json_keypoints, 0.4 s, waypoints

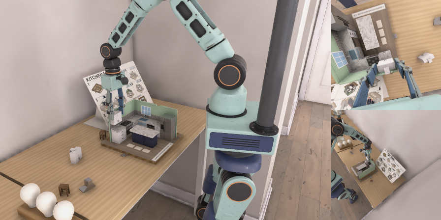R 500 -116 158, -2 1 -100, 35 94 1, 62. Base. Camera 125 918 662, 13 -90 -41, -99 -15 1
{"arm": {"points": [502.0, -117.8, 278.1, 485.1, -154.6, 157.9, 514.2, -77.9, 158.3]}, "base": [0.0, 0.0, 0.000]}

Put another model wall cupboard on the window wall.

{"arm": {"points": [509.1, -110.4, 324.7, 492.2, -147.1, 204.5, 521.3, -70.5, 204.9]}, "base": [0.1, 0.2, 0.000]}
